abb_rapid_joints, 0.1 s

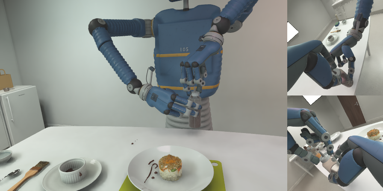R joints 94 23 39 96 -96 30 77, 593 94 136, -37 83 -43, 91 41 0, 50, tips 27 36 198, 42 113 200, 11 113 199, -18 69 90. L joints 132 26 31 123 50 19 -98, 589 101 220, -1 0 -100, -76 64 1, 21, tips 29 -42 198, 28 -106 200, 11 -72 102, -19 -69 90. Torso joints 462. Camera 1528 185 447, -91 -33 -25, -32 95 -7
T_ROB_R: MoveAbsJ [94.2,23.4,39.2,95.9,-96.4,29.5,77.4], vmax, fine, tool0;
T_ROB_R: g_MoveTo 50.5;
T_ROB_R: Set_thumb [27.1,36.4,197.7];
T_ROB_R: Set_index [41.8,112.6,200.0];
T_ROB_R: Set_middle [10.8,112.8,199.2];
T_ROB_R: Set_ring [-18.5,69.0,89.6];
T_ROB_L: MoveAbsJ [131.7,25.7,31.4,122.5,49.7,18.6,-97.6], vmax, fine, tool0;
T_ROB_L: g_MoveTo 20.7;
T_ROB_L: Set_thumb [29.0,-42.3,198.3];
T_ROB_L: Set_index [27.9,-105.8,199.9];
T_ROB_L: Set_middle [11.3,-71.9,101.9];
T_ROB_L: Set_ring [-19.0,-68.7,90.3];
Set_torso [461.7];

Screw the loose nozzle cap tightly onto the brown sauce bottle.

T_ROB_R: MoveAbsJ [94.3,23.5,39.1,95.9,-96.7,29.7,77.6], vmax, fine, tool0;
T_ROB_R: g_MoveTo 35.6;
T_ROB_R: Set_thumb [31.6,66.1,189.8];
T_ROB_R: Set_index [40.3,96.8,196.4];
T_ROB_R: Set_middle [10.9,99.5,194.8];
T_ROB_R: Set_ring [-18.4,69.0,89.5];
T_ROB_L: MoveAbsJ [130.9,26.6,32.1,122.8,48.5,19.7,-97.2], vmax, fine, tool0;
T_ROB_L: g_MoveTo 5.7;
T_ROB_L: Set_thumb [28.0,-47.2,197.2];
T_ROB_L: Set_index [28.4,-101.0,198.8];
T_ROB_L: Set_middle [11.2,-71.9,102.3];
T_ROB_L: Set_ring [-18.9,-68.6,90.7];
